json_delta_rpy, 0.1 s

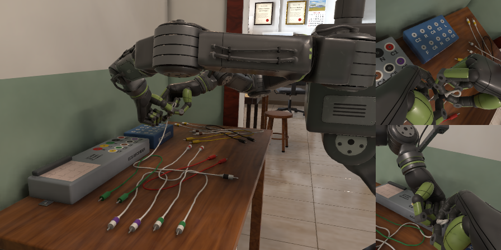R 495 -2 140, 18 55 -82, 94 14 30, 1, tips 18 34 106, 19 56 108, 6 44 63, -10 41 57, -22 42 52. L 484 3 128, -74 -42 -52, -67 46 58, 1, tips 18 -35 106, 20 -56 107, 6 -45 63, -10 -42 56, -22 -41 51. Base. Camera 133 888 333, 31 -92 -23, -95 -32 1

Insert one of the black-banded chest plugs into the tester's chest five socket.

{"right": {"grip": 0.00, "ring": {"ring_x": 0.4, "ring_y": 1.7, "ring_z": -0.7}}, "left": {"grip": 0.00, "thumb": {"thumb_x": -1.0, "thumb_y": 3.0, "thumb_z": 2.0}, "index": {"index_x": -1.0, "index_y": -4.0, "index_z": 4.0}}}
